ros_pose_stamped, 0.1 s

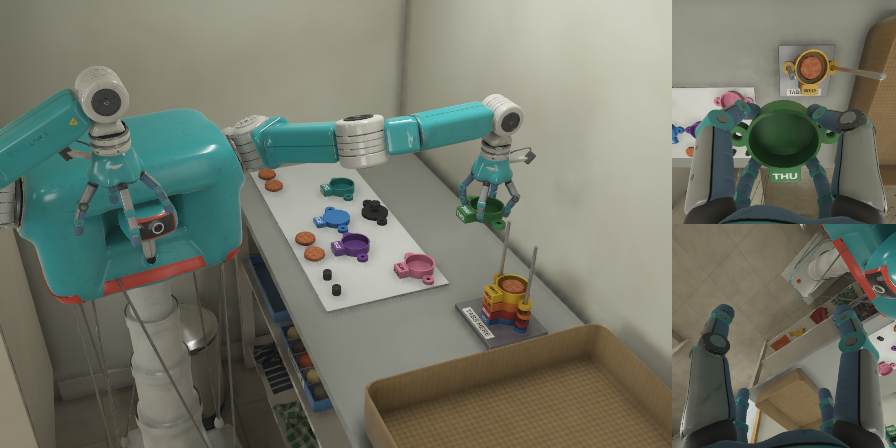R 346 -78 1313, 0 0 -100, 0 100 0, 126, tips 0 -73 123, 72 0 123, 0 72 123, -72 0 123. L 375 661 1141, -1 -1 -100, 80 60 -1, 70, tips 0 41 123, 41 0 123, 0 -42 123, -41 0 123. Base. Camera 1370 -237 1925, -74 40 -54, 47 88 0
right_pose: {position: {x: 0.3464, y: -0.0779, z: 1.3126}, orientation: {x: 0.000, y: -1.000, z: 0.000, w: 0.001}}
right_gripper: {position: 0.1261}
right_thumb: {thumb_x: 0.0000, thumb_y: -0.0726, thumb_z: 0.1232}
right_index: {index_x: 0.0724, index_y: 0.0000, index_z: 0.1233}
right_middle: {middle_x: 0.0000, middle_y: 0.0724, middle_z: 0.1233}
right_ring: {ring_x: -0.0724, ring_y: 0.0000, ring_z: 0.1233}
left_pose: {position: {x: 0.3754, y: 0.6612, z: 1.1407}, orientation: {x: -0.449, y: -0.893, z: 0.006, w: 0.003}}
left_gripper: {position: 0.0696}
left_thumb: {thumb_x: 0.0000, thumb_y: 0.0410, thumb_z: 0.1230}
left_index: {index_x: 0.0414, index_y: 0.0000, index_z: 0.1229}
left_middle: {middle_x: 0.0000, middle_y: -0.0420, middle_z: 0.1230}
left_ring: {ring_x: -0.0415, ring_y: 0.0000, ring_z: 0.1229}
base: {forward: 0.0000, left: 0.0000, turn_left: 0.000}

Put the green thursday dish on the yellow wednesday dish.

right_pose: {position: {x: 0.3460, y: -0.0779, z: 1.3129}, orientation: {x: 0.000, y: -1.000, z: 0.000, w: 0.001}}
left_pose: {position: {x: 0.3959, y: 0.6629, z: 1.1413}, orientation: {x: -0.449, y: -0.893, z: 0.004, w: 0.001}}
left_gripper: {position: 0.0548}
left_thumb: {thumb_x: 0.0000, thumb_y: 0.0215, thumb_z: 0.1183}
left_index: {index_x: 0.0113, index_y: 0.0000, index_z: 0.1140}
left_middle: {middle_x: 0.0000, middle_y: -0.0118, middle_z: 0.1143}
left_ring: {ring_x: -0.0113, ring_y: 0.0000, ring_z: 0.1140}
base: {forward: -0.0002, left: 0.0000, turn_left: 0.000}
